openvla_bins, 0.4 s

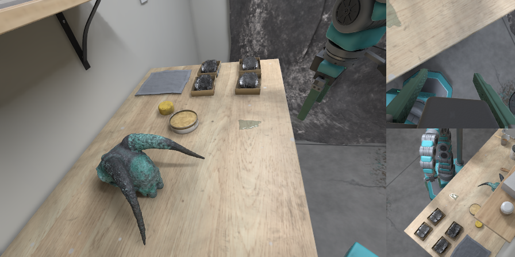R 303 -58 529, 3 63 77, 72 -55 42, 80. Camera 1172, -17 -75 -64

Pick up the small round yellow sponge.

83 87 105 156 102 136 255
